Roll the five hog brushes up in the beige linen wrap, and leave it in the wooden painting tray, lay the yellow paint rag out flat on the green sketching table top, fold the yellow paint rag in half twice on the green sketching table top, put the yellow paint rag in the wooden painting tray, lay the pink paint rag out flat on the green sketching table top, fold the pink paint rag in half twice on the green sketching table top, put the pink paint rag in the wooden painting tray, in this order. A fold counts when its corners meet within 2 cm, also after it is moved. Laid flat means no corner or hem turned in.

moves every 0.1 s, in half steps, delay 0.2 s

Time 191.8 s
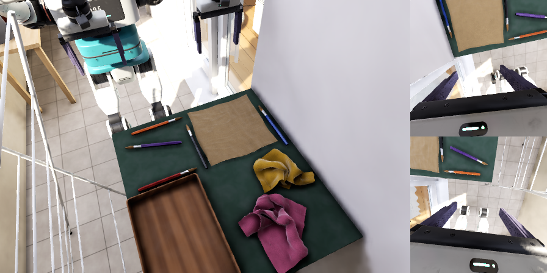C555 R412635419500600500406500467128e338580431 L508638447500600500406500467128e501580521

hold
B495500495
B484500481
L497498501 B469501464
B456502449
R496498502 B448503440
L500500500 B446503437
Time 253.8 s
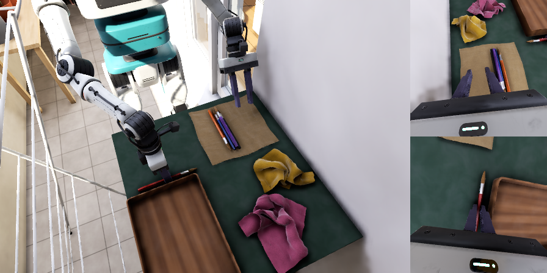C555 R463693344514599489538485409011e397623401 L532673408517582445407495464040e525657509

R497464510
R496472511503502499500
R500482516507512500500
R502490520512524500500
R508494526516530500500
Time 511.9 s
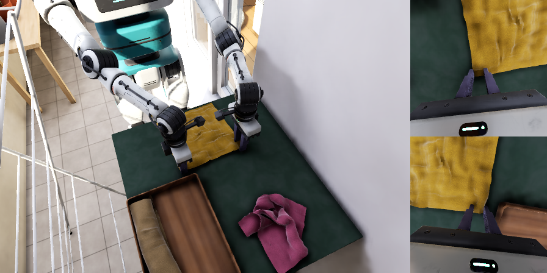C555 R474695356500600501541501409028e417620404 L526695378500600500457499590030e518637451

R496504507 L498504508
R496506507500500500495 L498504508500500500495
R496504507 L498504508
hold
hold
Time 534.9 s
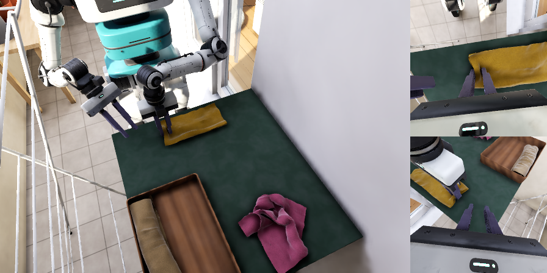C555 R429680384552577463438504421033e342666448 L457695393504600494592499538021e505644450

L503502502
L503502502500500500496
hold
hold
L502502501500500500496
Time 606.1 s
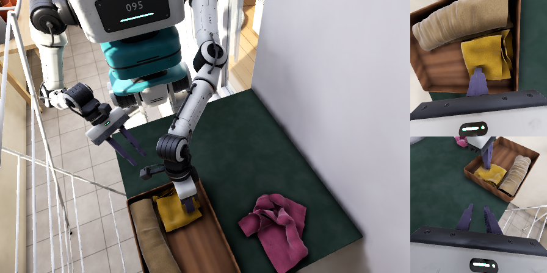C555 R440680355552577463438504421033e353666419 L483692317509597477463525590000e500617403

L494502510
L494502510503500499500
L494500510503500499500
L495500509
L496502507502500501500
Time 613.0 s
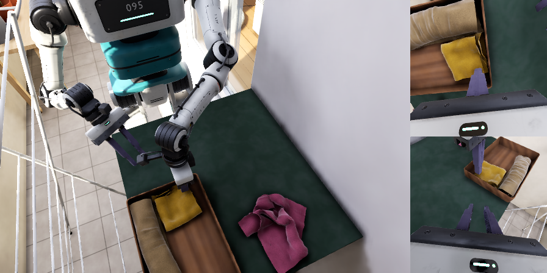C555 R440680355552577463438504421033e353666419 L478687332503600493462507592000e508619405

L504472477491500495500e502480497
L507474476491500495500e499486497
L506478478490500497500e504488498
L506480482490500497500
L503488490
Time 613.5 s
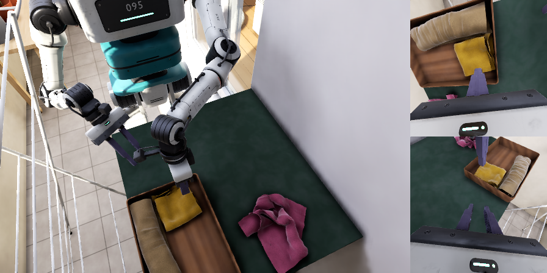C555 R440680355552577463438504421033e353666419 L480680327507599484463517591000e510615404

L500496496498500499500
hold
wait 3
L499502502
hold
hold
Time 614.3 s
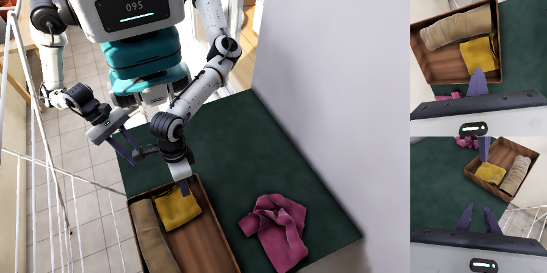C555 R440680355552577463438504421033e353666419 L481678324508598481463521591000e511614404

hold
L493502491494500499500
L487504483486500496500
L481506477483500497500
L480506474485502498500
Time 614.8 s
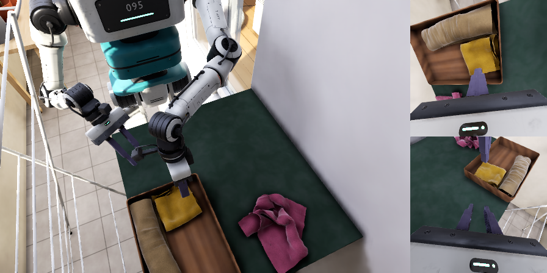C555 R440680355552577463438504421033e353666419 L480679323509597478463524590000e511614404

L477506472486502496500
L475506471484500495500
L477506472483500497500
L477508472483502497500
L480510474485502498500
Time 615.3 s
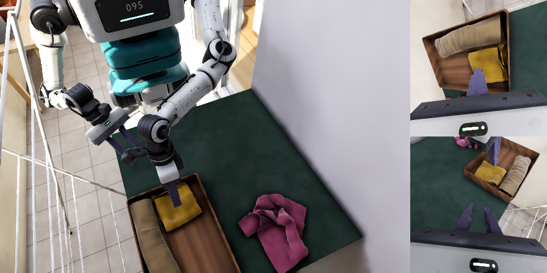C555 R440680355552577463438504421033e353666419 L474680316512592464465538585000e507616404

L482512475486502496500
L484514476488500497500
L486518480490500497500
L488522486492500498500
L491522488494500499500
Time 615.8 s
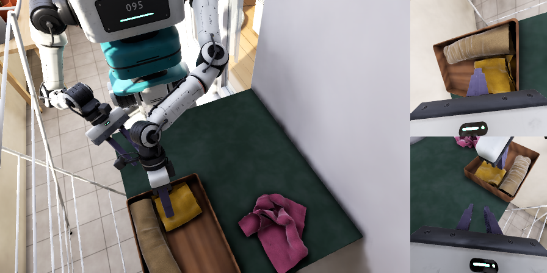C555 R440680355552577463438504421033e353666419 L469684309514587452467550580000e502619404

L495522492
L499522497
L500518500
L500512500
L499506502
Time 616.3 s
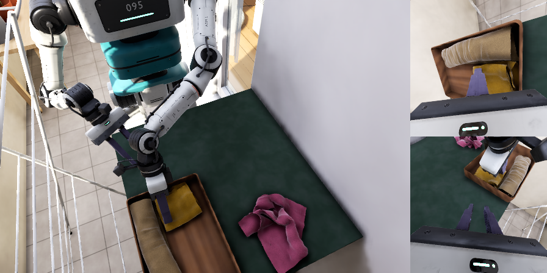C555 R440680355552577463438504421033e353666419 L467690307515585449467553578000e497621404

L498502503503500499500
L499500506
L496498507502500501500
L498500508503500502500
L497502510
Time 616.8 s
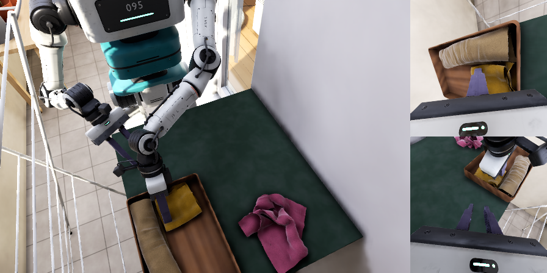C555 R440680355552577463438504421033e353666419 L467691308515585450468552579000e496622404

L497500510502500501500
L497500510502500501500
L495500509503500502500
L498502508
hold
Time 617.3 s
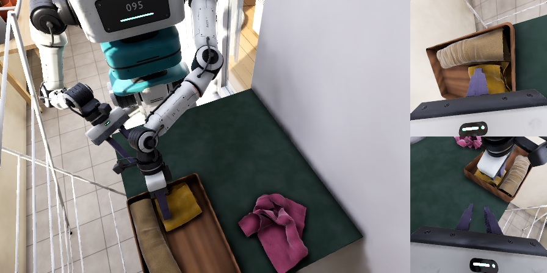C555 R440680355552577463438504421033e353666419 L465691311514587452467550580000e498622405

hold
hold
L500502500502500501500
L498504499
L498502499503500499500
L498502499503500499500
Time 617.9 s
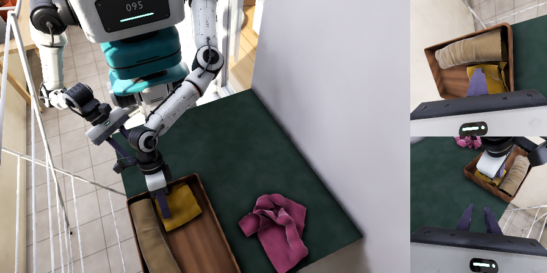C555 R440680355552577463438504421033e353666419 L465691311513587453467548581000e498622405

L497500501502500501500
L499502502502500501500
L500502504502500501500
L497500505502500501500
L498500508502500501500
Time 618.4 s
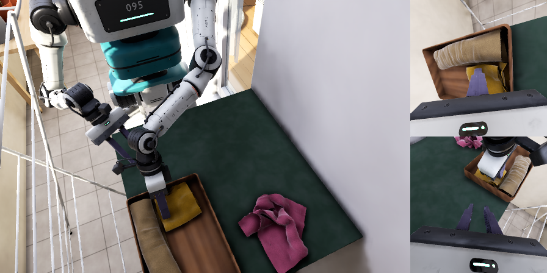C555 R440680355552577463438504421033e353666419 L465692311513588455467547582000e497622404

L495500509502500501500
L496502507502500501500
L496502507502500501500
L499502506502500501500
L499500506
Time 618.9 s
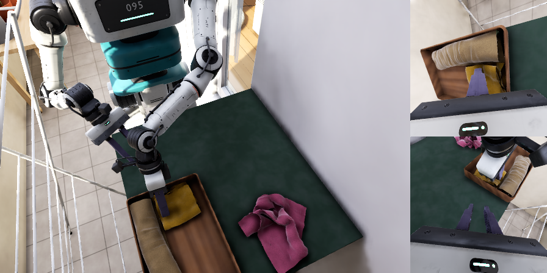C555 R440680355552577463438504421033e353666419 L464692313512589456466545582000e497622405

L500500504502500501500
hold
hold
hold
L499494502503500502500
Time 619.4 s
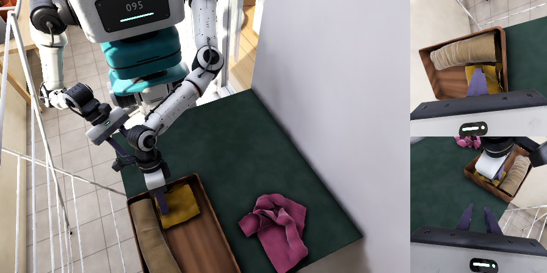C555 R440680355552577463438504421033e353666419 L464692315512590457466544583000e498623405

L498486503506502506500
L498482503507502509500
L499484506507502509500
L492486509509502508500
L488488512510502511500
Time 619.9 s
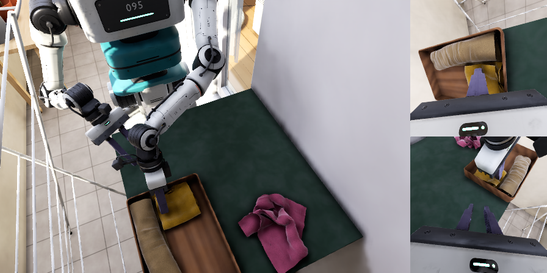C555 R440680355552577463438504421033e353666419 L463689315508591460465540585000e499621404

L481490517509502512500
L479490520509502512500
L480494518510502511500
L484496516510502511500
L487502513510502511500
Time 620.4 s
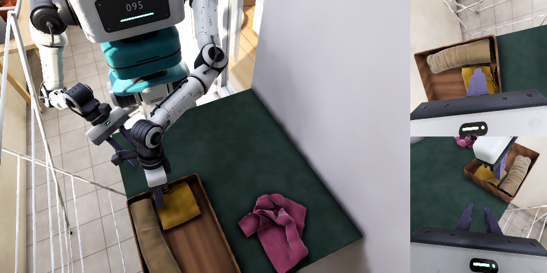C555 R440680355552577463438504421033e353666419 L460686319498595468463529588000e501620404

L492510509511502509500
L496516507510500506500
L494516506509500505500
L497516505505500503500
L498514503
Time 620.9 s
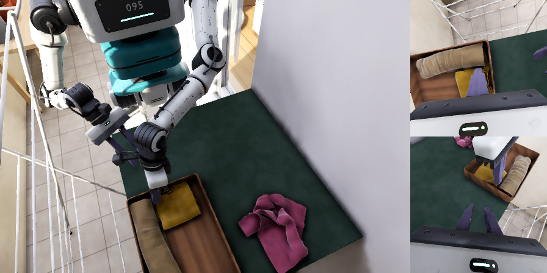C555 R440680355552577463438504421033e353666419 L457687322489597478462517591000e499620404

L499512502
L499512502
L501510503
L501506503
L501504503
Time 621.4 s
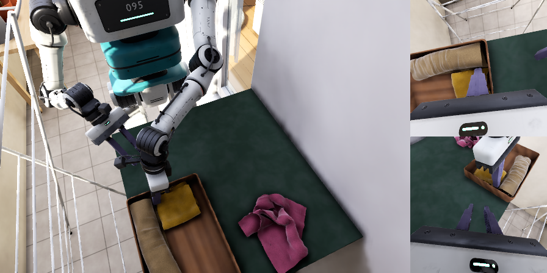C555 R440680355552577463438504421033e353666419 L456691323488597480462514591000e497621404

L498502503
L497502505e507496500
L499502506
L499500506
hold
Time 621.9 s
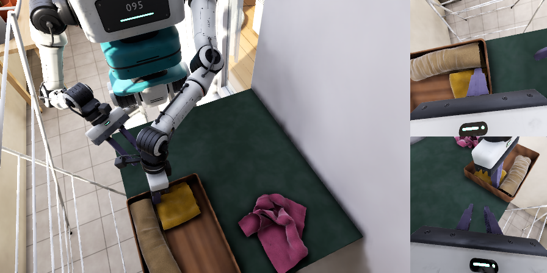C555 R440680355552577463438504421033e353666419 L456692324488597480462514591000e498621404

L498502503
hold
hold
hold
L499500502
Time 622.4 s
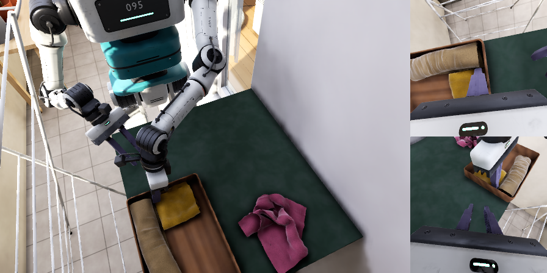C555 R440680355552577463438504421033e353666419 L455692325488597480462514591000e499622405

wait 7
L500498500
L500496500
L503490499
L503486499
L501484498
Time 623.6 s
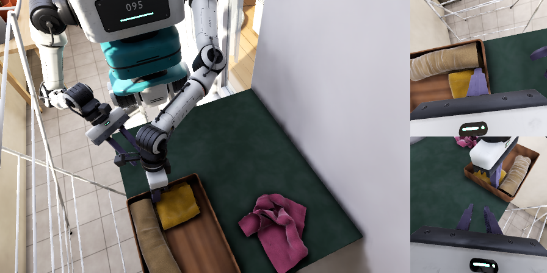C555 R440680355552577463438504421033e353666419 L455692325488597480462514591000e500622405

L501484498
L508482498498500496500
L517480494495500492500
L528476491493498491500
L536474491493498491500
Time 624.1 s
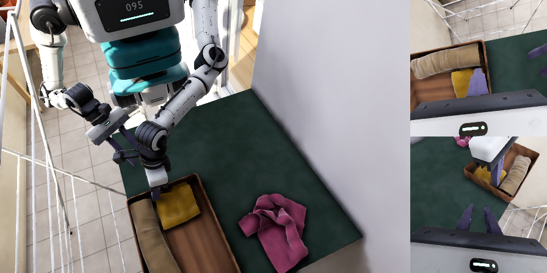C555 R440680355552577463438504421033e353666419 L456687325489597479462515591000e501620404

L538472490493500491500
L541474490493500491500
L537478489495498492500
L528482491495498492500
L516488496
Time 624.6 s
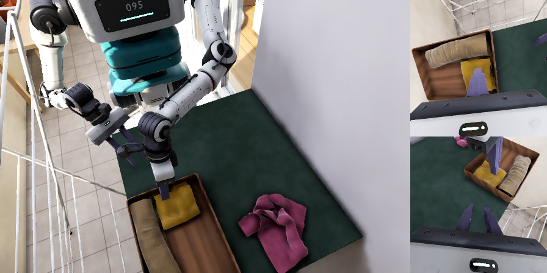C555 R440680355552577463438504421033e353666419 L464681323496596473463523590000e508618404

L507498500499500497500
hold
hold
L509504505505500499500
L521508512510498499500
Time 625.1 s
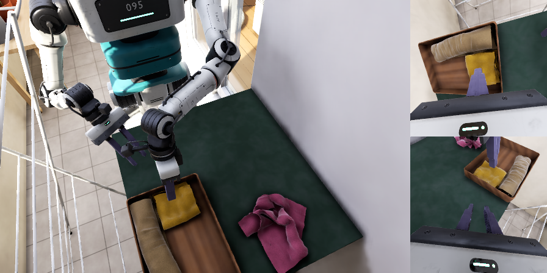C555 R440680355552577463438504421033e353666419 L470678321501596471463528589000e510616404

L526510515512498500500
L530512520513500501500
L530514520514500499500
L529516517513498498500
L526514515513498498500
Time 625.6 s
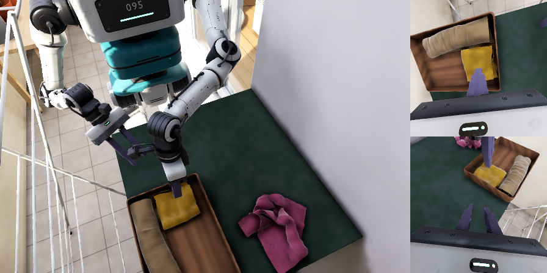C555 R440680355552577463438504421033e353666419 L475680325501598479463520591000e511616405

L523516516513498498500
L515518514510500499500
L510522511509500501500
L508524510506500501500
L505522508506500501500
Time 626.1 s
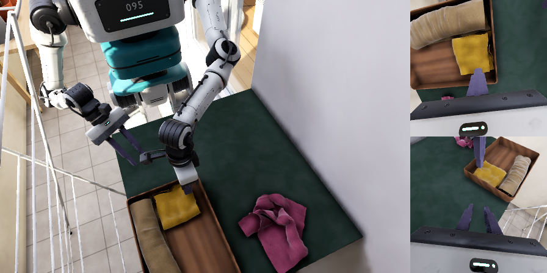C555 R440680355552577463438504421033e353666419 L482684329503600490462510592000e510616404

L501518505
L496512502
L496510502
L495510501
L493508503
